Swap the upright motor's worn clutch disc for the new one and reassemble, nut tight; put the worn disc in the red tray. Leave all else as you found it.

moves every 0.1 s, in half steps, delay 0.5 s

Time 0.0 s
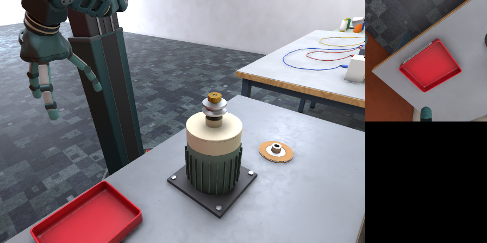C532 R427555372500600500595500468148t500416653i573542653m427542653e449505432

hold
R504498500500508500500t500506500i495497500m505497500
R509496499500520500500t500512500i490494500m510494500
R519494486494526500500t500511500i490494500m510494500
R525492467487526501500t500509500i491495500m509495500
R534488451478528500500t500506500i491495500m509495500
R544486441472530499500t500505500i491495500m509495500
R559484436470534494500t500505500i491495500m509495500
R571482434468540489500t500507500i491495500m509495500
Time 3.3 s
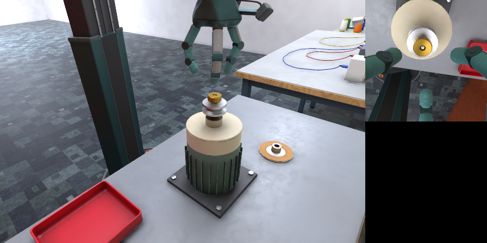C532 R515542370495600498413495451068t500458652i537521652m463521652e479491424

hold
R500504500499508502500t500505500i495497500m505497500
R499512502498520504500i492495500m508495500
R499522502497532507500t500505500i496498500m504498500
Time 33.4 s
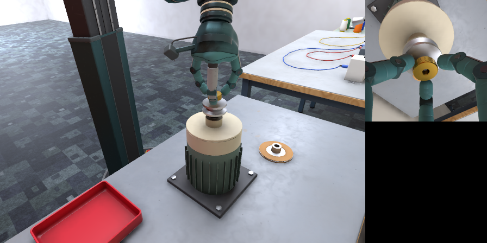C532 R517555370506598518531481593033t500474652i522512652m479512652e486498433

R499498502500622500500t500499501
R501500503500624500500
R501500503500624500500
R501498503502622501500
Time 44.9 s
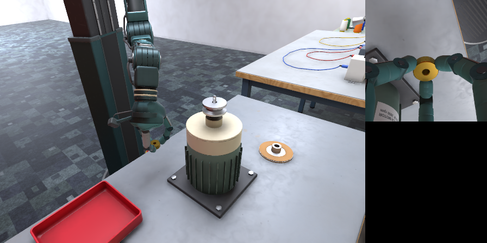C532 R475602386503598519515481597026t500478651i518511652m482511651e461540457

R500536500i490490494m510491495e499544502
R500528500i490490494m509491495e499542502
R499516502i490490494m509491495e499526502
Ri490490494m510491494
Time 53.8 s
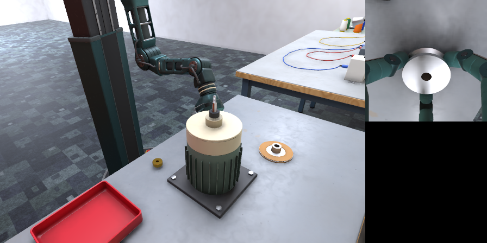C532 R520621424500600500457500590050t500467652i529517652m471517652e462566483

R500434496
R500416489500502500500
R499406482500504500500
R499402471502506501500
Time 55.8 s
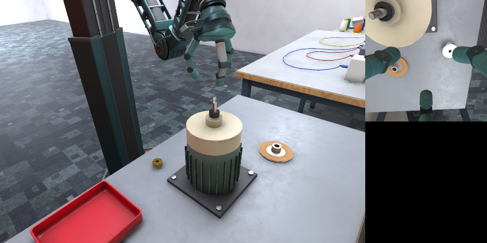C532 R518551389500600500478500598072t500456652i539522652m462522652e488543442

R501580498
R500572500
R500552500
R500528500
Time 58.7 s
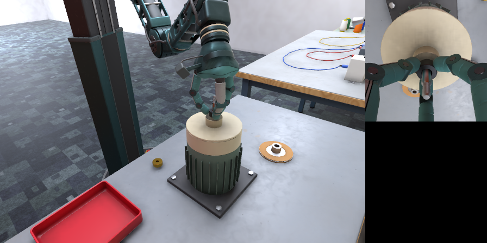C532 R517566370500600500487500599021t500483652i517510652m483510652e485541437

R463474547500504500500
R447506569
R439526578502504501500
R440550577502506501500
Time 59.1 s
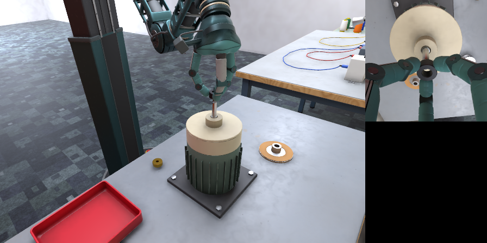C532 R517553370500600500487500599020t500483652i517510652m483510652e487536434

R447570569
R456588558502504501500
R465598546
R472604536502504501500
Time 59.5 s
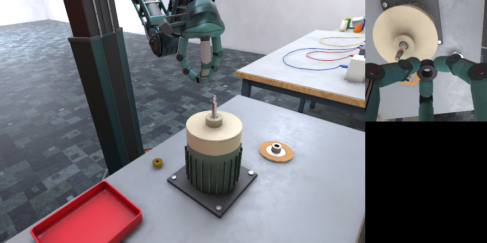C532 R510548379500600499488501599020t500483652i517510652m483510652e485539436

R477606529
R480608526
R480608526500502500500
R480608526
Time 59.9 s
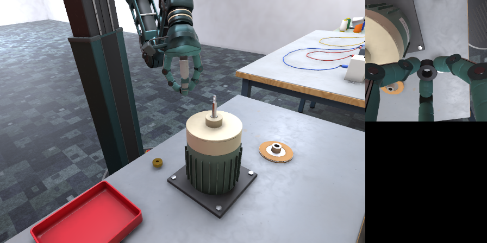C532 R498564394500600500492500600020t500483652i517510652m483510652e476553450

R481606525
R485604520499502502500
R491600511
R496586505
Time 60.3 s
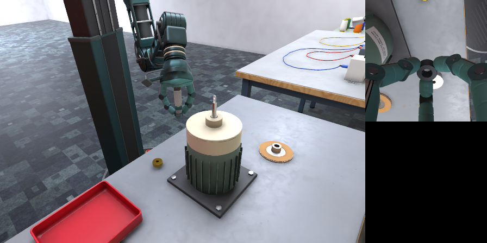C532 R493587401500600501493499600020t500483652i517510652m483510652e467562466

R497566503
R499542502
R500524500
R500512500
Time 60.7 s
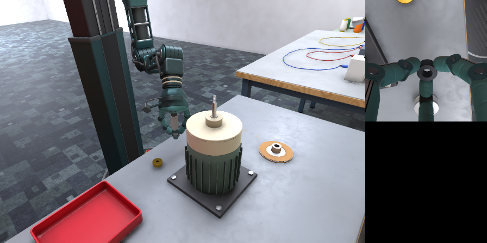C532 R490609405499600501495499600020t500483652i517510652m483510652e460565479

hold
R500502500
hold
Ri487494494
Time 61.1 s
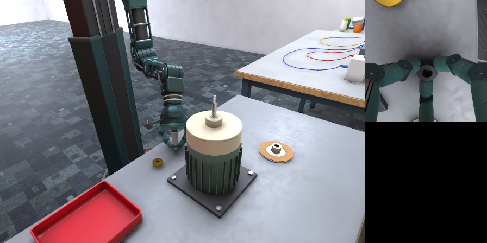C532 R489621406499600501495499600020t500483652i517510652m483510652e458566482

R500502500501500498500t500505498i494497497m506496497
R500500500t500499500i500500501m500500501
R500500500500498500500i501500500m499500500
R500500500t500498500i501501500m499501500
R500492500t500498499i502501499m498501499
R500480500500502500500t500497500i503502500m497502500
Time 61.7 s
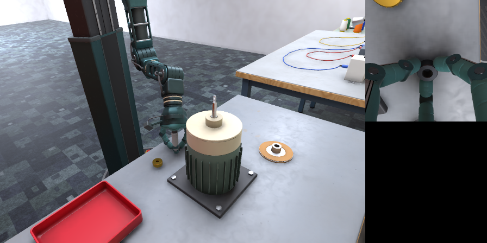C532 R489622405499600500495500600020t500483652i517510652m483510652e458566482

R500456500t500490500i508505500m492505500
R502434501t500485500i512507500m488507500
R505414493t500486500i511506500m489506500
R510406487t500491500
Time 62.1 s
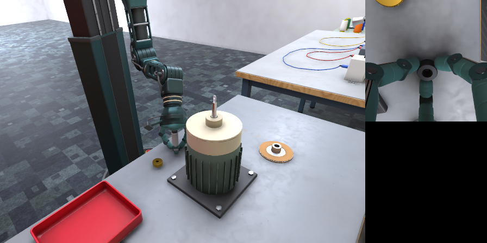C532 R489622405500600500494500600025t500481652i518511652m481511652e458566482

R516400478502498501500
R522398473
R527398468500498500500
R527398466500496500500
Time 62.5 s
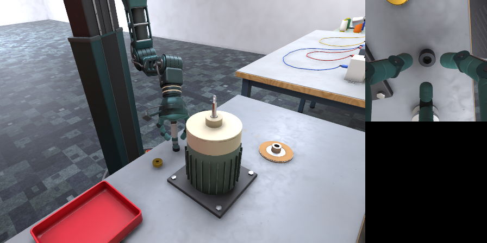C532 R489611406500600500495500600046t500469652i527516652m473516652e459566481

R527398466
R528398464
R530400460500498500500
R533404457500496500500
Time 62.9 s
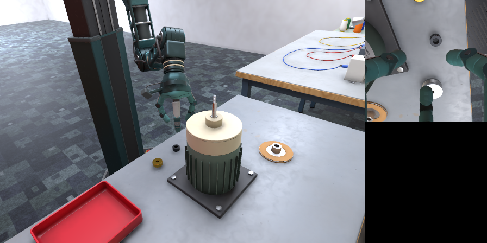C532 R493591401500600500494500600057t500463652i532518652m468519652e464564472

R539410449502496501500
R544418442502496501500
R551436435500496500500
R556458428498496499500
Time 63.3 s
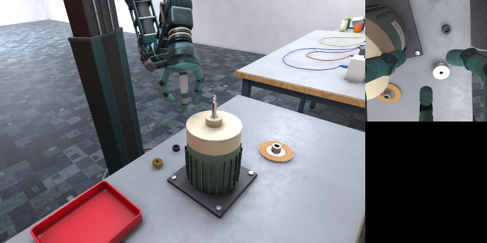C532 R499569393500600500492500600057t500463652i532518652m468519652e473557456

R550488437498496499500
R537516453
R521548472498498499500
R507574488
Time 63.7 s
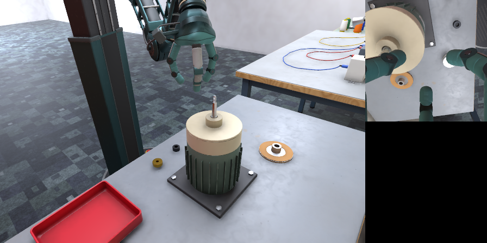C532 R507551382500600501489499599057t500463652i532518652m468519652e482544440

R501588498
R499588502
R500572500
R500550500
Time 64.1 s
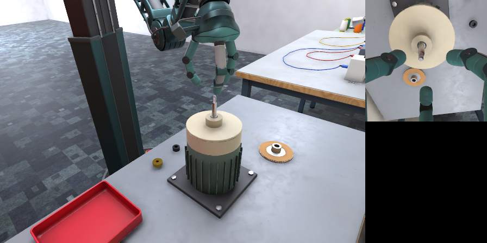C532 R516550371499600500487499599057t500463652i532518652m468519652e488534432

R500526500
hold
R500502500
hold
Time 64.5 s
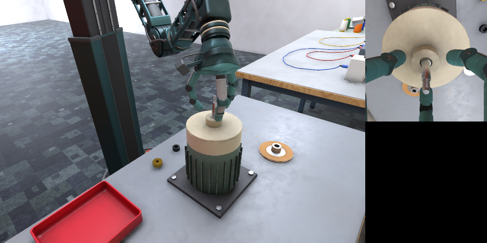C532 R517568370499600500487500599057t500463652i532518652m468519652e486540437

hold
Rt500506500i495497500m505497500
Rt500511500i490494500m510494500
Rt500512500i490494500m510494500
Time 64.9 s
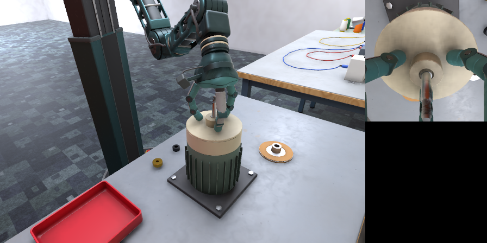C532 R517573370500600500487500599057t500463652i532518652m468519652e484543439

Rt500511500i490494500m510494500
Rt500503499i496498499m504498499
Rt500510495i486492493m513492493
Rt500518491i477487487m523487487
Rt500521490i474485485m525485485
R499490502
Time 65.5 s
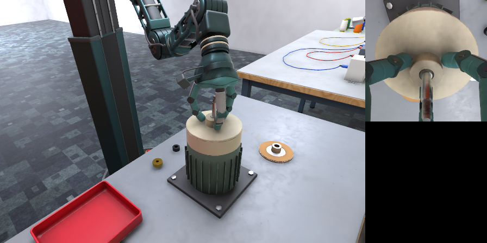C532 R517573370500600500487500599040t500472652i525514652m475514652e484543439

R499478502i475486486
R500454500
R500430500
R500412500
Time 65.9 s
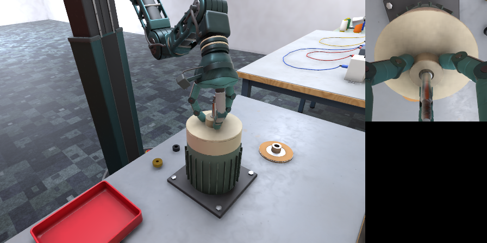C532 R517573370500600500487500599035t500474652i523513652m477513652e484543439

R500402500
R500402500
R500404500
R504416506
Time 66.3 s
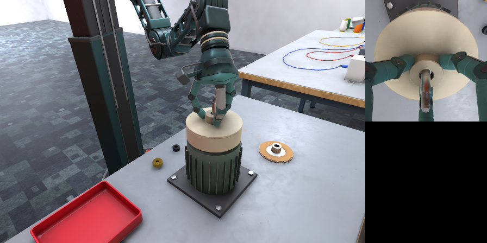C532 R517569370500600500487500599035t500475652i522513652m478513652e485542438

R508430516502496501500
R523454538502490501500
R540478560500484500500
R551498580500480500500
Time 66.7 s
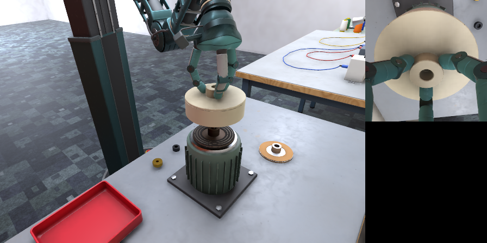C532 R517553370500600499487501599035t500475652i522513652m478513652e488534432

R556510589500478500500
R559520592501478498500
R558530589501478498500
R553542585502478501500
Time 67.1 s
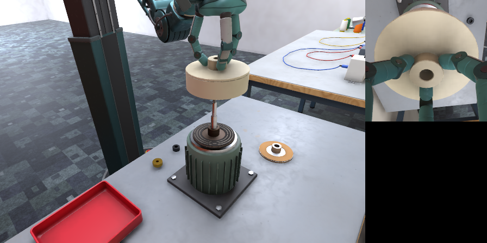C532 R519536373500600500484500599035t500475652i522513652m478513652e492527429

R551552580502480501500
R547564574500480500500
R543572568500482500500
R538580564500482500500
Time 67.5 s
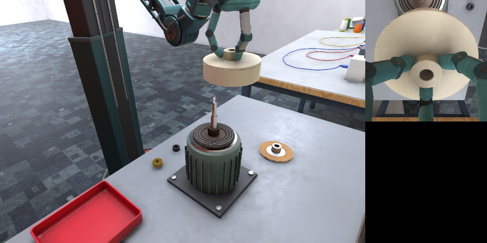C532 R531538390500600499469501595035t500475652i522513652m478513652e498533438

R538582559501484498500
R537586557501484498500
R535586556501484498500
R535584556500484500500
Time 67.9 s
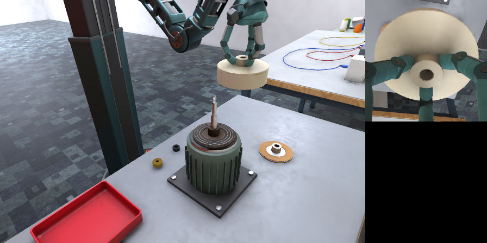C532 R541549407500600500455500589035t500475652i522513652m478513652e500541451

R535584556500484500500
R534586553500484500500
R531588550501486498500
R523588538501490498500
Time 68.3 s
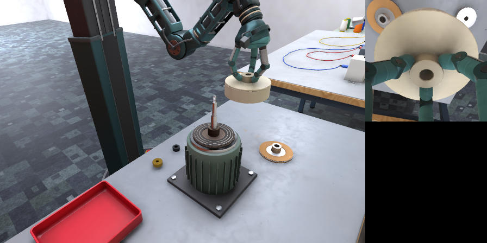C532 R550567420500600500445500583035t500475652i522513652m478513652e496550463

R512588522501494498500
R505576509
R501558503
R500536500
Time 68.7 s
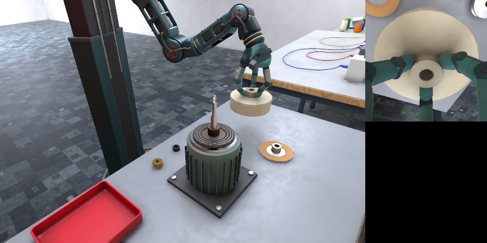C532 R557586431499600500435500576035t500475652i522513652m478513652e492555471

R500522500
R500508500
hold
hold
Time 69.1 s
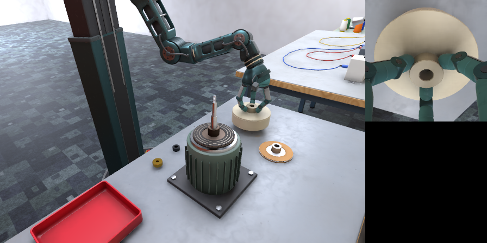C532 R560605437500600501431499573035t500475652i522513652m478513652e489558475

R498500499500498500500t500514494i482489491m517490491
Rt500504499i495497498m505497498
R498498499500498500500t500499500i501500500m499500500
R500496500t500499500i501501500
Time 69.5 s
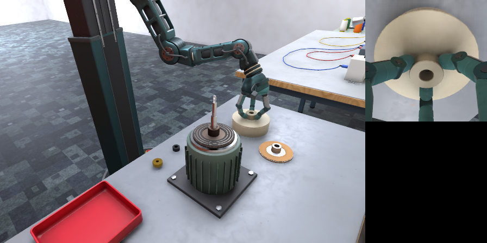C532 R561610437500600500431500573035t500475652i522513652m478513652e488558476

R498486499t500498500i501501500m499501500
R496470494500504500500t500498500i502501500m498501500
R485448479500508500500t500494500i505503500m495503500
R475430461500512500500t500492500i507504500m492504500
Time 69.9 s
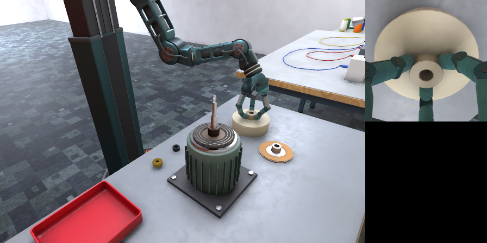C532 R561610437500600500431500572035t500474652i523513652m477513652e488558476

R466420447500516500500m494503500
R459418437499518502500
R457416432499518502500
R457416432502518501500t500499500
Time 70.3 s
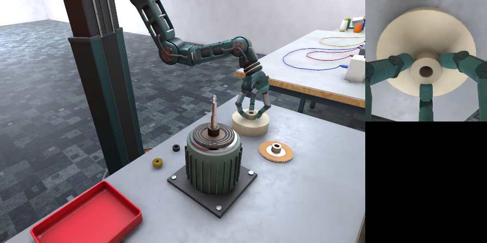C532 R560607437500600500431500572041t500472652i525514652m475515652e488558475

R457418432502518501500
R455418431499520502500
R455416431499520502500
R457418432499520502500
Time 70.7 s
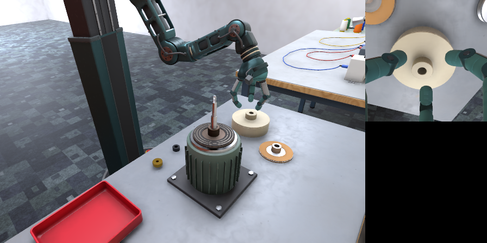C532 R554592427501600500439501579056t500464652i531518652m468518652e488557471

R455422431499520502500
R452426428500520500500
R448434422500520500500
R444442416500522500500
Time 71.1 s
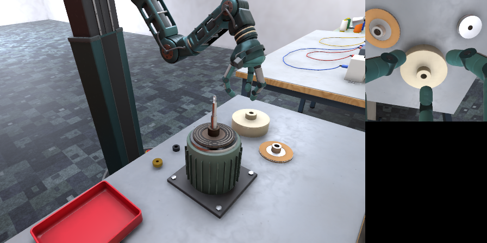C532 R544574412500600500450500587057t500463652i532518652m468518652e491552461

R442454411499522502500
R442468411499522502500
R449488420500520500500
R458508435500516500500
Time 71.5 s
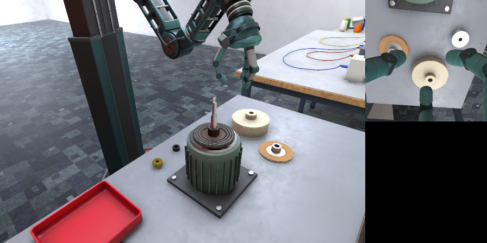C532 R535558398500600500464500593057t500463652i532518652m468518652e494544449

R473540461500510500500
R488566482
R497586497
R500592500
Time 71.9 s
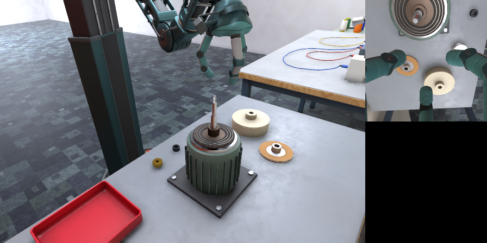C532 R525549382500600500477500597057t500463652i532518652m468518652e492536436

R502592501
R499586502
R499566502
R500544500
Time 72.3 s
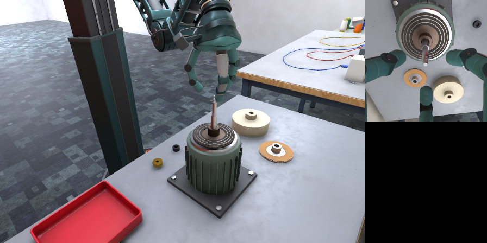C532 R517555370500600501487499599057t500463652i532518652m468518652e487536433

R500520500
hold
R500500500
hold
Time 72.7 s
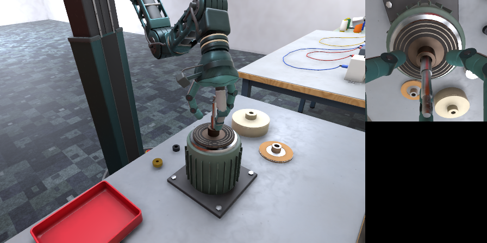C532 R517572370500600501487499599057t500463652i532518652m468518652e484543439

Rt500502500i498499500m502499500
Rt500508500i493496500m507496500
Rt500512500i490494500m510494500
Rt500512500i490494500m510494500
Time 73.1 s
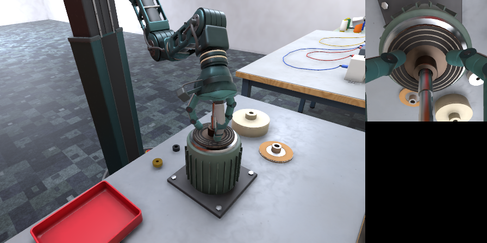C532 R517580370500600500487500599057t500463652i532518652m468518652e483545441

Rt500512500i490494500m510494500
Rt500511500i490494500m510494500
Rt500502499i496498499m504498499
Rt500505497i492495496m508496496
Rt500510494i486492491m514492491
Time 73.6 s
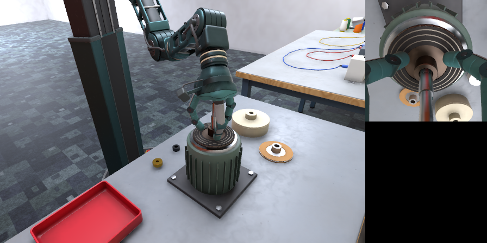C532 R517580370500600500487500599044t500470652i526515652m473515652e483545441

Rt500513493i484491490m516491490
R500496500t500512494m515491491
R500486500
R500470500i485491492
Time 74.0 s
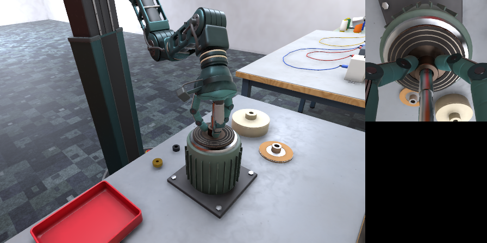C532 R517580370500600500487500599026t500480653i519511653m481511653e483544441

R500446500
R500422500
R502408501
R502406501
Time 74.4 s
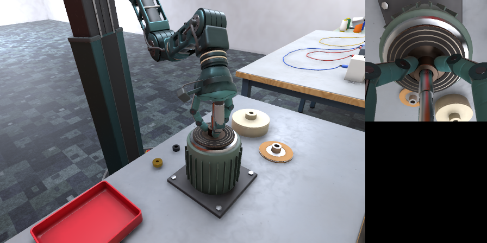C532 R517580370500600501487499599024t500480651i517510651m482510651e483545441

R500408500499500502500
R497412497
R488432486500504500500
R475454472500508500500
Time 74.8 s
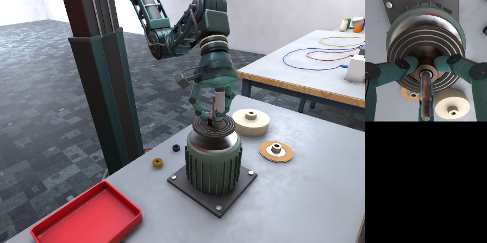C532 R517572370500600500487500599024t500480651i517510651m482510651e484542438

R455482453502512501500
R438504437500516500500
R427530432500520500500
R425548440500520500500
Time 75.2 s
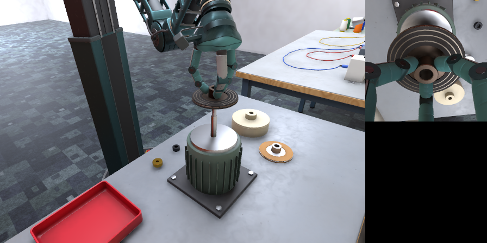C532 R517551370500600500487500599024t500480651i517510651m482510651e488534432

R427566456498518499500
R432578471498514499500
R439588485498512499500
R444594494500512500500
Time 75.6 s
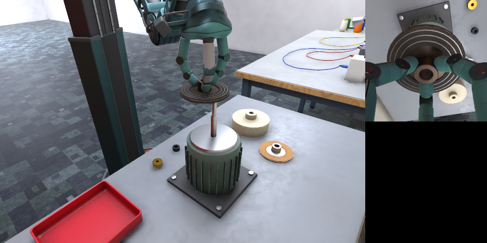C532 R508546361500600500495500600024t500480651i517510651m482510651e485528426

R446598499499512502500
R447598502499510502500
R451598503498510499500
R451596503498510499500
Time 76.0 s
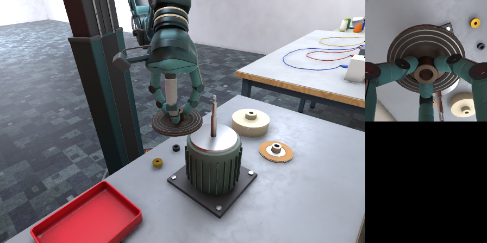C532 R493559351500600500508500600024t500480651i517510651m482510651e476531424

R454590502500508500500i486491492m514490492
R458578502499508502500
R471556503i486490492m514490492
R481536503498504499500i486490492m514490492
